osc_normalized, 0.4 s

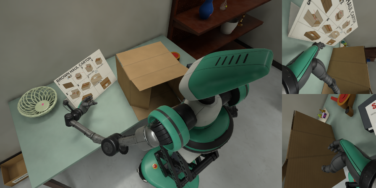R 366 -327 167, 18 98 -1, 81 -15 -57, 67, tips 15 6 125, 21 87 126, 4 88 125, -13 88 122, -27 87 110. L 550 352 174, -4 -100 0, -83 3 56, 96, tips 15 36 106, 21 -130 107, 4 -130 109, -13 -130 105, -31 -125 83. Base. Camera -162 478 1104, 49 -35 -80, -58 -82 1

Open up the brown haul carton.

[0.138, 0.042, -0.017, -0.027, -0.114, 0.002, -0.39, 0.000, 0.000, 0.000, 0.000, 0.000, 0.000, 0.000, 0.000, 0.000, 0.000, 0.000, 0.000, 0.000, 0.000, 0.000, -0.047, -0.352, -0.030, -0.004, -0.111, -0.065, -1.00, -0.001, -0.014, 0.015, 0.000, 0.039, 0.034, 0.002, 0.039, 0.031, 0.000, 0.035, 0.037, 0.008, 0.049, 0.050, 0.000, 0.000, 0.000]
